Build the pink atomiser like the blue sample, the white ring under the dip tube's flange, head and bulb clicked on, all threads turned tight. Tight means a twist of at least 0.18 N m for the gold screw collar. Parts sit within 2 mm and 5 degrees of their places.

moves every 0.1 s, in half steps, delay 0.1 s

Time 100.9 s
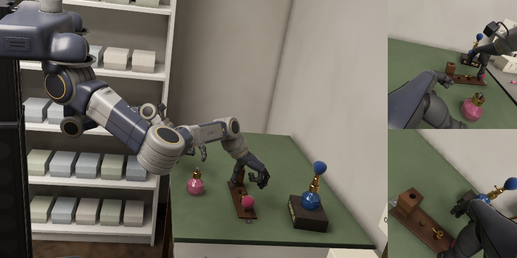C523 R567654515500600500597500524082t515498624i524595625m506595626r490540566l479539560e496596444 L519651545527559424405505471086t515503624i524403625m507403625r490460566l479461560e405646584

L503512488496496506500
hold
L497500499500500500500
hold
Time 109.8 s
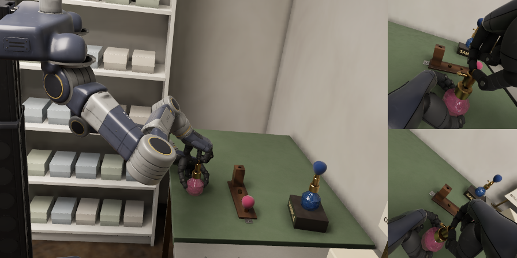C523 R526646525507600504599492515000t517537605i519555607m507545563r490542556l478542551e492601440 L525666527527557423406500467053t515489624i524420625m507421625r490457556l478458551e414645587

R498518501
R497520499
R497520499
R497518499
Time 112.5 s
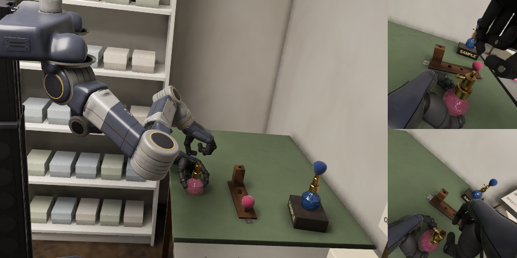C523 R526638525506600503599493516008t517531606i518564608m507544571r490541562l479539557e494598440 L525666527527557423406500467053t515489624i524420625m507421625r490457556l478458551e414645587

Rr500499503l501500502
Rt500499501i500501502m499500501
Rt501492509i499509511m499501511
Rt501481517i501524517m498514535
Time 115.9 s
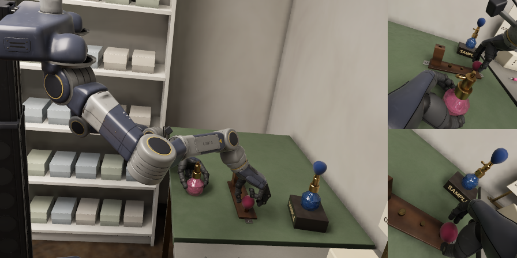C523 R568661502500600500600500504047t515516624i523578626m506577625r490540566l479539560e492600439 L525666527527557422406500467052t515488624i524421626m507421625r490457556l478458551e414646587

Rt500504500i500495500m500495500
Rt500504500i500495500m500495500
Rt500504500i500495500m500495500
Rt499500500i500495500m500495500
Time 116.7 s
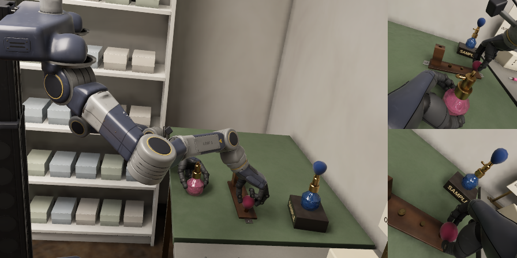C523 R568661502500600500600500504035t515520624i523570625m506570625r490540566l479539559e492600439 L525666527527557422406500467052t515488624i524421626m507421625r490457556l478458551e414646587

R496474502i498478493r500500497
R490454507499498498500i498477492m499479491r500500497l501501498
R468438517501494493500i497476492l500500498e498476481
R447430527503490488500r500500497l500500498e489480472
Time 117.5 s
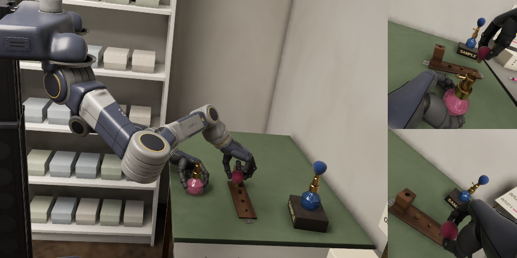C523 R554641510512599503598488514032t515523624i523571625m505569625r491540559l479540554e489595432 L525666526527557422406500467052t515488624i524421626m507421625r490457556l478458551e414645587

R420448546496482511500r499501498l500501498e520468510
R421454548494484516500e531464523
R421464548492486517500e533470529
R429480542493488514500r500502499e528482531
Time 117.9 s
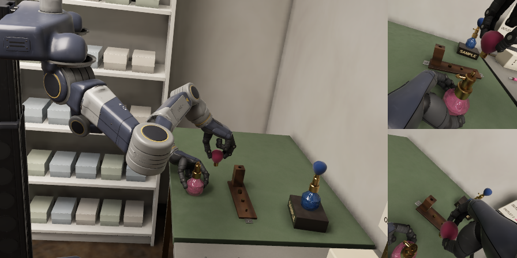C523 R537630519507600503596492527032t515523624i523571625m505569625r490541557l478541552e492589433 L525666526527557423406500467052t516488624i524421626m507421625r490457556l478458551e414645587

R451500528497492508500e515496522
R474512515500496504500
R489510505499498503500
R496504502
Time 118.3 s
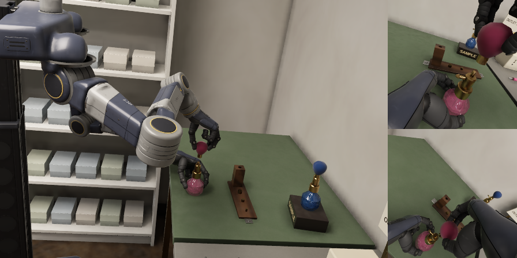C523 R526629525500600500594500533032t515523624i523571625m505569625r490542556l478542551e496588438 L525666527527557423406500467052t516488624i524421626m507421625r490457556l478458551e414645587

hold
hold
R497504499503500496500
R495508498506500490500
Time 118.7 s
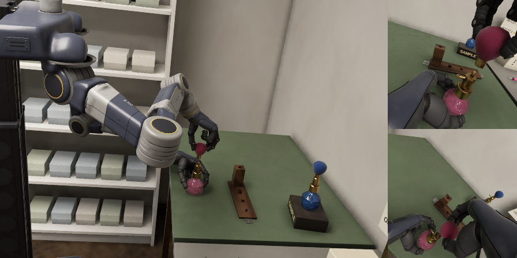C523 R526630525501600501594499533032t515523624i523571625m505569625r490543556l478542551e495589438 L525666527527557422406500467052t516488624i524421626m507421625r490457556l478458551e414645587

R495508498508500489500
R495508498506500490500
R497510499
R498514501
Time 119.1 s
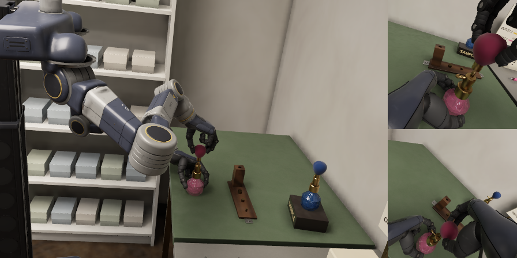C523 R526632525508600505594491533032t515523624i523571625m505569625r490543556l478542551e493592435 L525666527527557423406500467052t516488624i524421626m507421625r490457556l478458551e414645587

R498514501
R497510499
hold
R498500501
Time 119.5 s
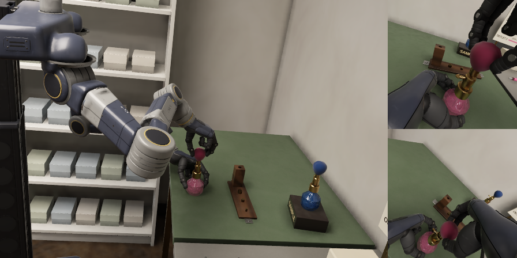C523 R526634525507600505594491533032t515523624i523571625m505569625r490543556l478542551e492594435 L525666527527557423406500467052t516488624i524421626m507421625r490457556l478458551e414645587

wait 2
R498506501
R498512501
R498512501
R497516499
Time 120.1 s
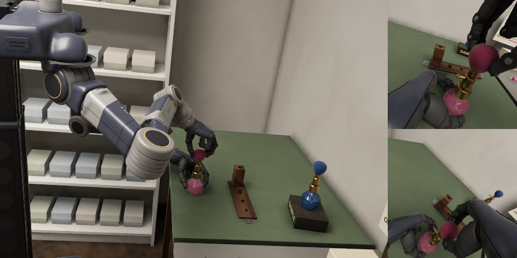C523 R526635525508600505594491533032t515523624i523571625m505569625r490543556l478542551e491594435 L525666527527557423406500467052t516488624i524420626m507421625r490457556l478458551e414645587

R498520501
R498524501
R497524499e499504498
R499526498
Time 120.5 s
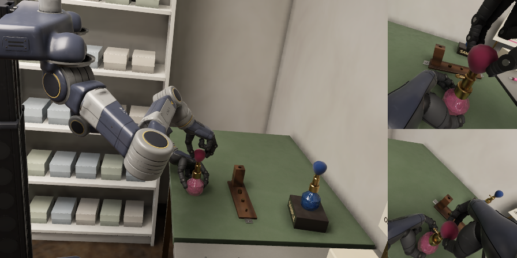C523 R526636525508599506594490533031t515523624i523571625m505569625r490543556l478542551e491595435 L525666527527557423406500467052t516488624i524420626m507421625r490457556l478458551e414645587

hold
R499524498t504541483i498477493m500480492
R499516498
R497508499
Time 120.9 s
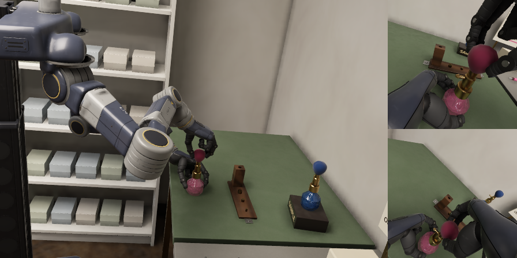C523 R526636525508600506594490533031t515523624i524570625m506569624r490543556l478542551e491594435 L525666527527557423406500467052t516488624i524420625m507421625r490457556l478458551e414646587

R497504499
R497500499
R497498499
R498496501
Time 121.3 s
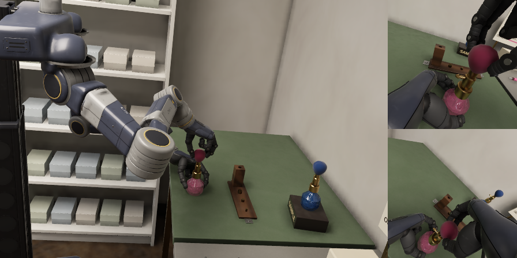C523 R526635525508600505594491533032t515523624i525571625m506569625r490543556l478542551e491594435 L525666527527557423406500467052t516488624i524420625m507421625r490457556l478458551e414646587

hold
R496496502
hold
hold
L498498501
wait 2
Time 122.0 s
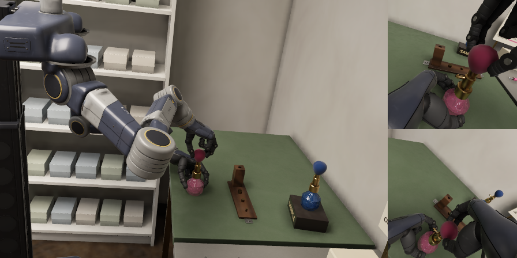C523 R526635525508600505594491533032t515523624i525571625m506569625r490543556l478542551e492594435 L525666527527557423406500467052t516488624i524420625m507421625r490457556l478458551e414646587

hold
Rt504536487i497481494m500482493 L498502501t501471494i498515498m499515496
R497496499500498500500t502516496i499492498m500492497 Lt500488499i499506500m499506499
Rt500499500i500501500m500501500 L497502499500498500500t500501500i500499500m500499500
R498494501t500498500i500502500m499502500 L496500502t500502500i500498500m500498500
R496472500t500497500i500503500m500503500 L490490516t500502500i500497500m500497500
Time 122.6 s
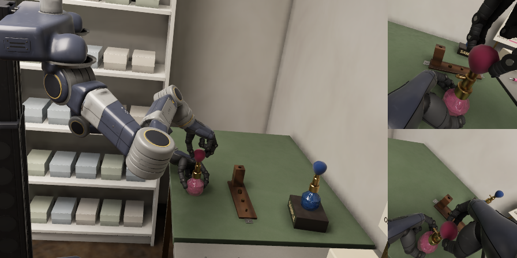C523 R526635525507600505594491534036t515520624i525572626m506571625r490543556l478542551e491594435 L525666527528557423406500466056t516490624i524419626m507419625r490457556l478458551e413646586

R492450497500502500500t500497500i500504500m500503500 L485474534500502500500t500503500i500496500m500496500
R481450487501502497500t500491500i500509500m500510500r500500503l500499501 L481458549t500509500i500490500m500491500r500501504l500501503
R468456473503500492500t500490500i499509500m500510500r500499504l500498505e482484466 L479452554503502501500t500513500i500487500m500487500r500501503
R448466451507500486500t500493500r500498507l500499504e453496443 L481444549511500504500t499509500i500491500r500502507l501502506
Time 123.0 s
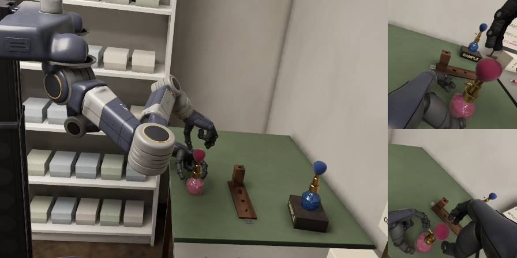C523 R523626523509599506594489533047t515515624i525578626m506577625r490542557l478541552e492591434 L522660535527557423406500467068t516495625i524412626m507413626r490458557l478459552e409646585

R432476435509500481500l500499503e422514424 L485436543521500508500r500501504l500501504
R426486427510500480500r500500504l500500502e391520414 L486432540528500509500l500500503
R433490437509500482500r500500502e383518425 L486438535528500509500r500500502l500500502
R460494466506500490500r500500502l501500502e424508461 L491462522519500507500r500500502
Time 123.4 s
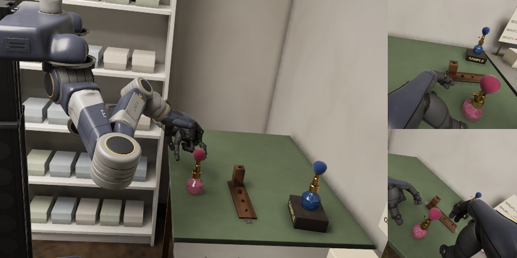C523 R508621507525596514591472531057t515510624i524583626m506582625r490541564l478540556e468593414 L518645545523572435406501467082t515502624i524405626m507405625r490459563l478460557e414645589

R486498493501500497500r500500502e479502488
Rr500500502l500500502 Lr500500502l500500501
Rl500500502 L501498502
Lr500500502
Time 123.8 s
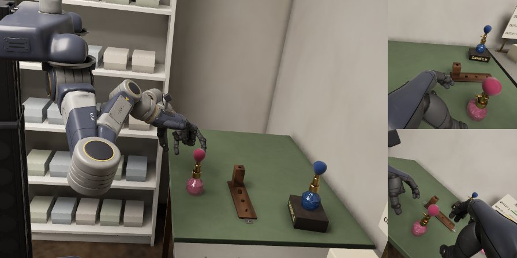C523 R507621507526595514590471531057t515510624i524583626m506582625r490541566l478540558e465594413 L518644547522575437406500467082t515502624i524405626m507405625r490459565l478460558e416645590

hold
Ll501501501
Rl501499500
hold
L498500501
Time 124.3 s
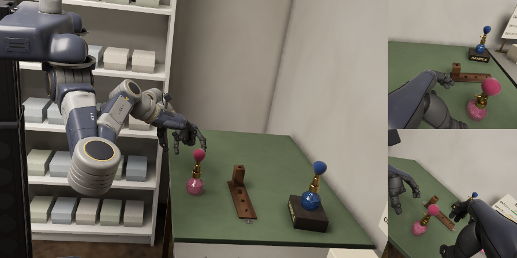C523 R506620506526595514590471531057t515510624i524583626m506582625r490541566l479539559e466593413 L518644546522575437406500467082t515502624i524405626m507405625r490459566l479461559e416645590

hold
hold
hold
hold
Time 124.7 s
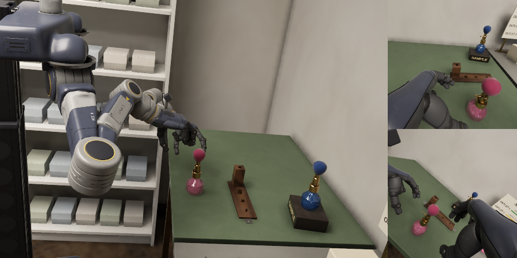C523 R507621506526595514590471531057t515510624i524583626m506582625r490541566l479539559e466593413 L518644546522575437406500467082t515502624i524405626m507405625r490459566l479461560e416645590

hold
hold
hold
hold
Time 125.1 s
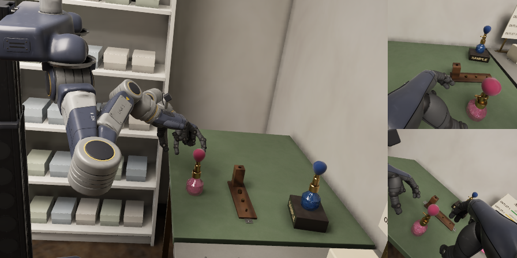C523 R507621506526595514590471531057t515510624i524583626m506582625r490541566l479539559e466593413 L518644546522575437406500467082t515502624i524405626m507405625r490459566l479461560e416645590

done
